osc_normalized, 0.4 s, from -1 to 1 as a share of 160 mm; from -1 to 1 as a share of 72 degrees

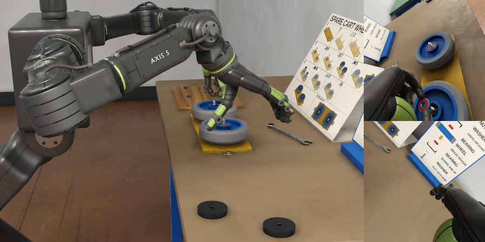R 422 -364 138, 0 0 -100, 96 27 0, 96, tips 15 -31 112, 21 124 112, 4 125 113, -12 125 110, -29 120 89. L 426 100 67, -4 0 -100, -38 92 1, 8, tips 18 -30 107, 18 -62 108, 7 -45 63, -10 -43 56, -22 -42 51. Base. Camera 200 -1458 508, 8 95 -31, 100 -9 -2

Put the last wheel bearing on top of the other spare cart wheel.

[0.000, 0.000, 0.000, 0.000, 0.000, 0.000, -1.00, 0.000, 0.000, 0.000, 0.000, 0.000, 0.000, 0.000, 0.000, 0.000, 0.000, 0.000, 0.000, 0.000, 0.000, 0.000, 0.000, 0.005, -0.084, -0.002, -0.009, 0.000, 1.00, 0.000, 0.000, 0.000, 0.000, 0.000, 0.000, 0.000, 0.000, 0.000, 0.000, 0.000, 0.000, 0.000, 0.000, 0.000, 0.000, 0.000, 0.000]
